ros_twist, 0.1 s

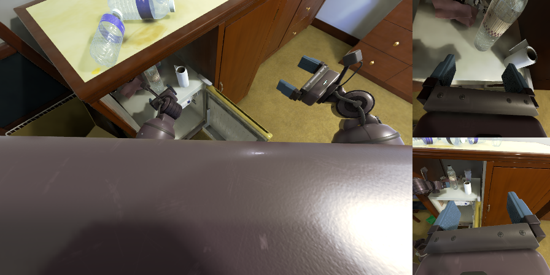R 548 -262 939, 71 70 -8, 70 -68 22, 94. L 619 226 731, 74 46 -48, 61 -76 22, 94. Camera 200 1 1269, 36 1 -93, 3 -100 0

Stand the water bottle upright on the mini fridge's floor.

right_twist: {linear: {x: 0.000, y: 0.000, z: 0.000}, angular: {x: 0.00, y: 0.00, z: 0.00}}
right_gripper: {position: 0.094}
left_twist: {linear: {x: 0.116, y: -0.004, z: 0.020}, angular: {x: 0.64, y: 0.06, z: 0.06}}
left_gripper: {position: 0.094}
